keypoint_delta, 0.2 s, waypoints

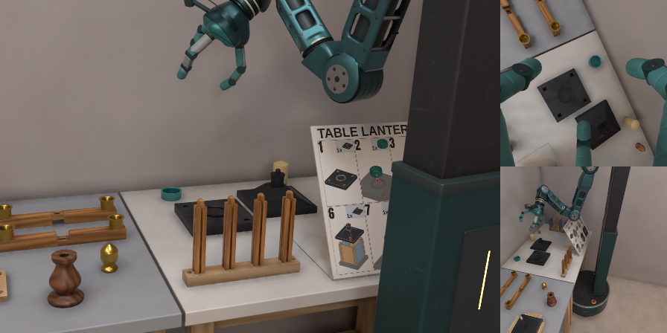R -90 241 1368, -47 83 30, 54 0 84, 100, tips 0 -58 153, 51 29 152, -51 29 152. Base. Camera 1350, 2 31 95, 100 -5 0

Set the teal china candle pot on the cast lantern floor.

R502500499495498495498499504t500499500i500500500m500500500 B515499448
